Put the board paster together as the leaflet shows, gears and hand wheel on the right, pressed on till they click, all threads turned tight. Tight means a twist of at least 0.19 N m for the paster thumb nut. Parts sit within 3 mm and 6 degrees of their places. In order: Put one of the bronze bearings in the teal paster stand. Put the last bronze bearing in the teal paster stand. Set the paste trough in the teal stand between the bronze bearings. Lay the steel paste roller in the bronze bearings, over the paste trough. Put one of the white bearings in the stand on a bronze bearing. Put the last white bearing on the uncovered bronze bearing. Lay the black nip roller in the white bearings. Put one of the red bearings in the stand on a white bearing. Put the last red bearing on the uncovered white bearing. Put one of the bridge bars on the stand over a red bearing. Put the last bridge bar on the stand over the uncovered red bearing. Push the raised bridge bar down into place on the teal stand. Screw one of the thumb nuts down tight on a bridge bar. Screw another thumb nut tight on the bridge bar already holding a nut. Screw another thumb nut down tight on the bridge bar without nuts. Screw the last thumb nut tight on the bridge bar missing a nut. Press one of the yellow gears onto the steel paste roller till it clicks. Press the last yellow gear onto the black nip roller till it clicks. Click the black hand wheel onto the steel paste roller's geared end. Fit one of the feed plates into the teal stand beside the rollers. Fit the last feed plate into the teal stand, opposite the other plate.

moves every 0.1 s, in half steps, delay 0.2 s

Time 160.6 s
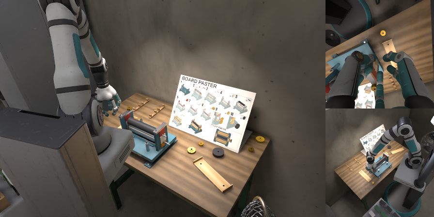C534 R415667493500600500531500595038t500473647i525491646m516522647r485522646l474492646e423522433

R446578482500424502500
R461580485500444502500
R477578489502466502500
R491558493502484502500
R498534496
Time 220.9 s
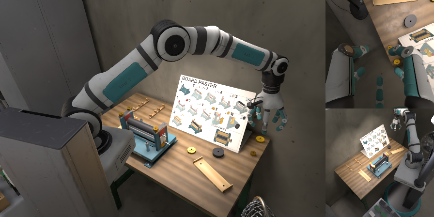C534 R592647435501600493545505589077t500449647i541487647m526536647r474536647l458486647e498550413

R490474549508506503500t500511500i489503500m493491500r507490500l511504500
R492548553508506501500t500511500i495501500m497495500r503495500l506502500
R494596538506506501500t500511500i496501500m497495500r503495500l505502500
R494612513t500504499i494502498m496494498r504494498l507502498
R496616502t500513494i479507490m487482490r513482490l521507490
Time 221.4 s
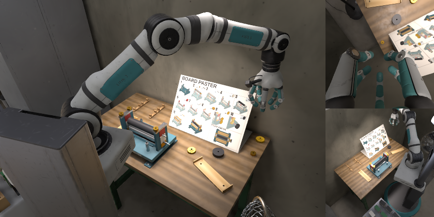C534 R591641446500600499550501587047t500466647i528491647m517524647r483524647l472491647e498552416

R496616500t500502500i499500500m499500500r500500499l501500500
R496616500t500505499i495502498m497496498r503496498l505502498
R496614500t500497503i510497504m506509504r494509504l490497504
R498608498i507498503r496506503
R498598498
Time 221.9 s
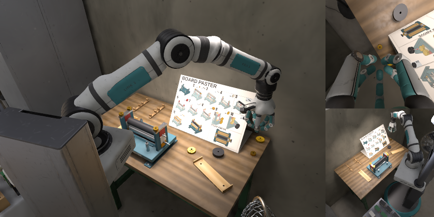C534 R590673447499600500550501586027t500475645i518494644m511516644r488516644l482494644e505566419

R496570500
R496540500
R498518500
R498508498
R498502498
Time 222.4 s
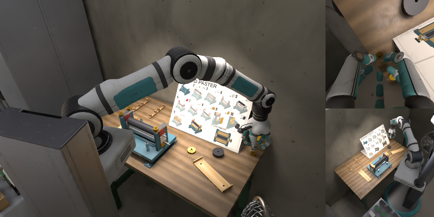C534 R590693447499600500550501586038t500473647i525492647m515522646r484522646l475492646e509576420

hold
hold
R496514500
R494534497
R494544497
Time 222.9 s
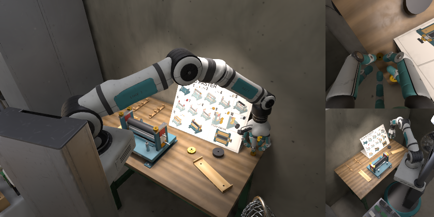C534 R591695447500600500550500586038t500473647i525492647m515522646r484522646l475492646e509578420

R496542498
R498532500
R498520500
hold
hold
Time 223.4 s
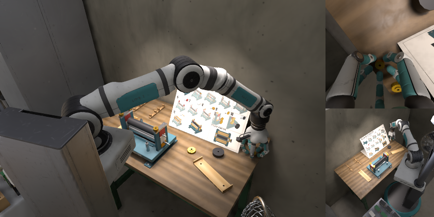C534 R590706447500600500550501586038t500473647i525492647m515522646r484522646l475492646e511585421

hold
R498498498
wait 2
Rt500504500i496501500m499498500r502497500l503500500
Rt500505500i495502500m498497500r503496500l504501500
Rt500505500i495502500r503496500l504501500
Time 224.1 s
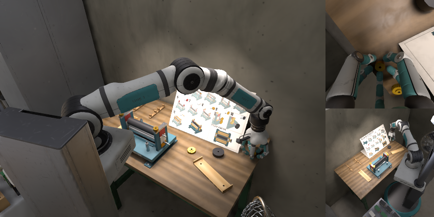C534 R590707447500600500550500586038t500473647i525492647m515522646r484522647l475492646e511586420

Rt500505500i495502500m498497500r503496500l504501500
Rt500505500i495502500m498497500r503496500l504501500
Rt500505500i494502500m498497501r503496500l504501501
Rt500505499i499500499m498497500r500499499l504502500
Rt500500499i499500499m497496500r500500499l505502500
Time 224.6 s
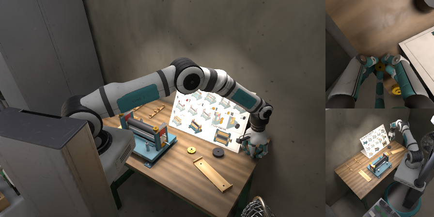C534 R590707447500600500550500586025t500481647i519494647m513518646r488517647l480493647e511586420

Rm497495500
R498494500t500506498i491503497m496495497r505493497l506502497
R498474500t500511495i484505492m493490492r509487493l513504492
R498448500t500515493i480507488m489485488r512483489l518506488
R496414500
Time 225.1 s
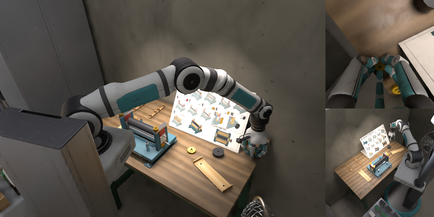C534 R590705447500600500550500586021t500483647i517494647m511515647r488516647l483495647e511584420

R494390499500498500500t500513493r512485490
R486380500500490500500l518504489
R470386503500478500500i482507489
R440408511500456500500
R412434516500434502500
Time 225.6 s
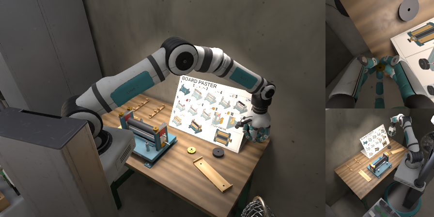C534 R587677448501600500543500590020t500484646i516494647m511515646r489515646l484495646e504562419

R395456518500422502500
R391470518500418500500
R389474517500418500500
R389474519500418502500
R391474520500416502500l518503489
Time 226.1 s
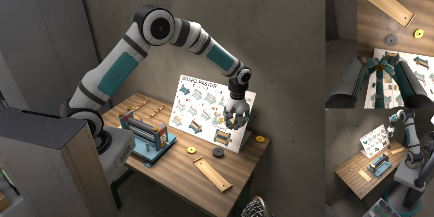C534 R563666452501600500480500598020t500484646i516495647m511515646r489515646l484495646e490543419

R391474518500416502500
R391474518500418502500
R391474518500418500500
R391474518500418500500
R391474518500418502500
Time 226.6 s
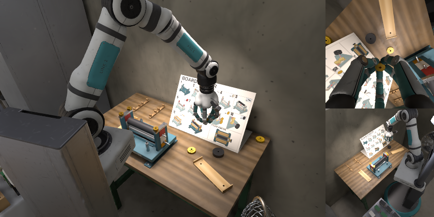C534 R532659457500600500416500554020t500484646i516495647m511515646r489515646l484495646e471528418

R393474518500416502500
R393474518500416502500
R393474518500418502500
R397480518500422502500i482508489r512486490l518502489
R420508513500438502500
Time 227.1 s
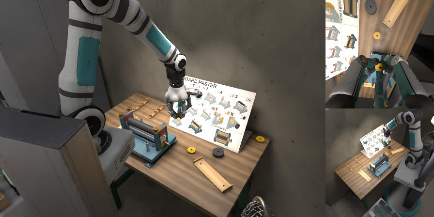C534 R502652463501600500403501477020t500484646i516495647m511515646r489515646l484495646e452518414

R447538508502458502500
R475544505502480502500
R496532502
R500520498500500500500
R500510498
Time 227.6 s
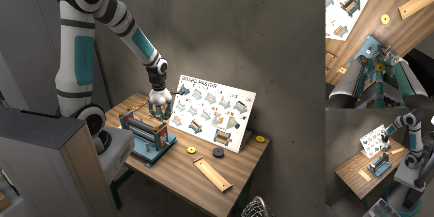C534 R486658466500600500421500439020t500484646i516495647m511515646r489515646l484495646e445517414

hold
hold
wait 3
R502500496
Rm489485489r513487490
hold
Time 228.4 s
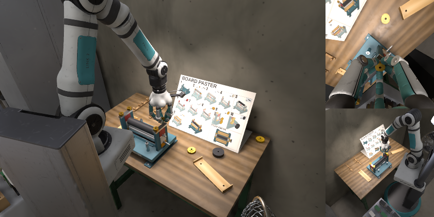C534 R486660466500600500421500439020t500484646i516495647m511515646r489515646l484495646e447518416

hold
R504504498
R506510499
R506512499500502500500
R502512498500508500500
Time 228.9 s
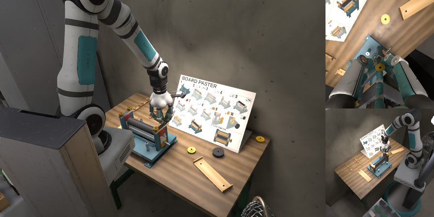C534 R487662466500600500421500439020t500484646i516495647m511515646r489515646l484495646e448518418

R500508496500544500500
R500508496500584500500
R500508496500600500500i483509489r512487491
R500508496500604500500
R498508498500578500500
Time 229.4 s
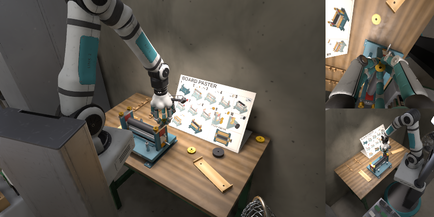C534 R488663465500600500401500487020t500484646i517494647m512515646r490515646l484495646e449519418

R498508498500536500500
Ri482510489m487486490r510487492l517501491
hold
hold
R500508498500472500500
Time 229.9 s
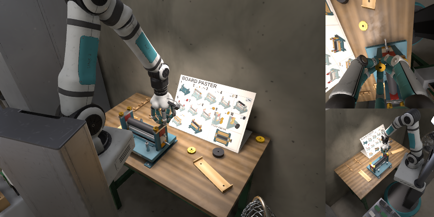C534 R488663465500600500402500522020t500484646i517494647m512515646r490515646l484495646e449519418

R500508500500430500500
R500508500500404500500
R500508500500396500500
R500506498500408500500m489485489r514488491
R500502496498448500500
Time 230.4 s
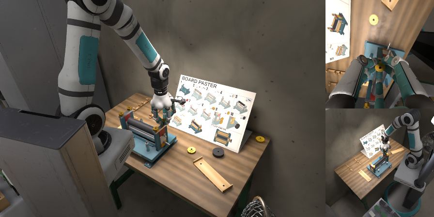C534 R488663466500600500405500468020t500484646i516496647m510516646r488514646l484494646e449519418

R501500494
R499500494500496500500
Rm490484490l518503490
R496502496
R496502498
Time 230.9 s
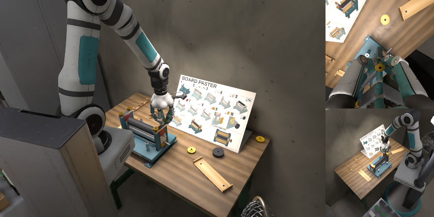C534 R488662465500600500421500439020t500484646i516496647m510516646r488515647l484494646e449519418

R496500500
R496502502i482507489m490484489r515488491l517504490
R500502504
hold
R504500500
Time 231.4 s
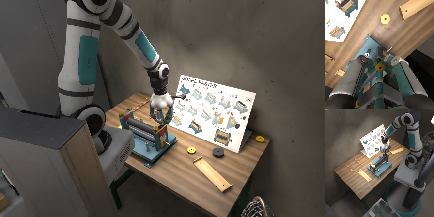C534 R487663466500600500421500439020t500484646i516495647m511515646r489516647l484495646e449519418

R506498499
R506496497
R507496495
R505498494
R503498492
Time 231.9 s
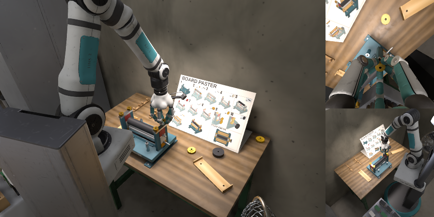C534 R487663466500600500421500439020t500485646i516495647m511516646r489516647l484495646e449519419

hold
R501498494
R500502496
R502504496
R502504496
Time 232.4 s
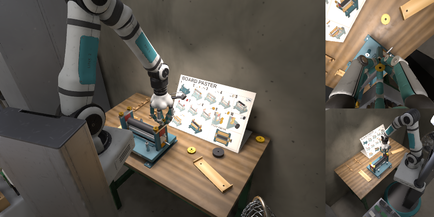C534 R487663466500600500421500439020t500485646i516495647m511516646r489516647l484495646e449519418

R502500496500514500500i483508489r514486489
R503500494500554500500
R505500494500588500500
R503500494500602500500
R503500494500602500500
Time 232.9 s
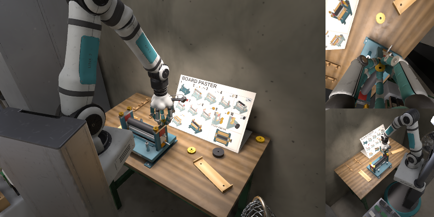C534 R487664466500600500404500472020t500485646i516495647m511515646r489516647l483495646e450519419

R503500494500568500500
R502498496500526500500t500511494i483509489l518501490
hold
R502500496
Rt500510495i485508491m490486491r512488492l516501492
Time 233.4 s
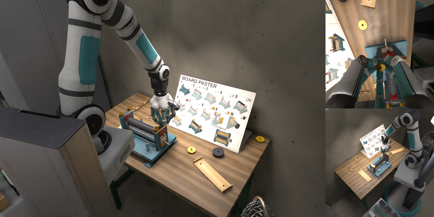C534 R487664466499600500402499521020t500485646i516495647m511515646r489516647l484495646e450519419

R502500496500496500500t500504498i494503497m496494497r505495497l507501497
R502500496500490500500t500499500i500499500m501500500r500500501l499500500
R509500495500468500500r500501500
R517500494500444498500t500499500i501500500m500500499
R521500492500432498500t500499500i501500500m500499499r501500499l500499500
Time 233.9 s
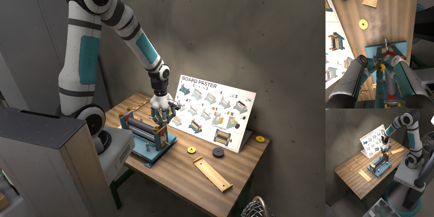C534 R487664466499600500401499515023t500483646i517495647m512517647r487517648l482495647e450519419

R523498493500430500500t500497500i503499500m501499499r501499498l498499500
R527500497500452500500t500493500i506498500m503501499r501499497l495498500
R530502503t500490500i509497499m505506499r503499495l491497499
R532500504500496498500t500489500i511496500m507508500r505499494l489496500
R534500500t500488500i511496500m507510500r505499494l488496500
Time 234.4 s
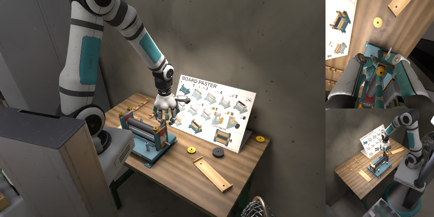C534 R492664465499600500407499464040t500478646i521494647m514520646r476529650l479494646e452520419

R531498492t500490500i510497500m506508500r506498494l490496500
R528498483i506498500m503504500r508497495l494498500
R519498476r509498497
R509498473r508500499
R497500473
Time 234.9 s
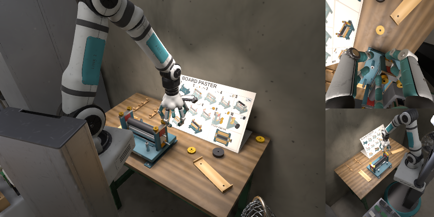C534 R500664465500600500407500464059t500463646i534489647m522530646r475529643l466489646e455521420

R486502478r505504502
R480500486r502505503
R473500493r499507504
R472500501r496508504
R473502509r494509504
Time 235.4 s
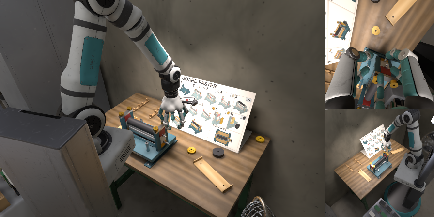C534 R498664460500600500407500464054t500463646i535489647m522530646r485526643l465489646e454520417

R480502518r490507504
R487500523r489505503
R501498522r490502502
R514498518r492499501
R521500510r497497500
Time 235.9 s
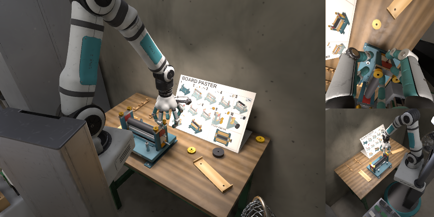C534 R493664464500600500407500463062t500463646i535489647m522530646r479537647l465489646e452519418

R528498503r499494500
R529498493r502492499
R526498485r506490498
R519500478r509490497
R511500473r510490497
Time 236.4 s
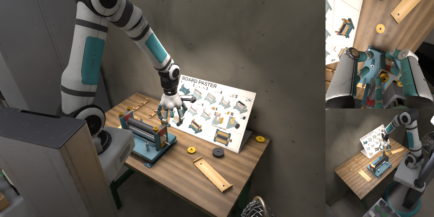C534 R499664465500600500407500464066t500463646i535489647m522530646r467535648l465489646e455521420

R499500474r512495498
R487500476r511500499
R476500483r509504500
R471502489r503506501
R470502499r500511503
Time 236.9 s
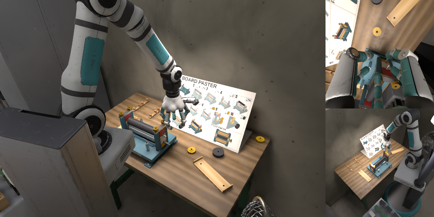C534 R499664461500600501407500464052t500463646i535489647m522530646r482520643l465489646e454520417

R471502509r496513504
R477502507r491514505
Rr488515506
R498500502r488512504
Rr491506502
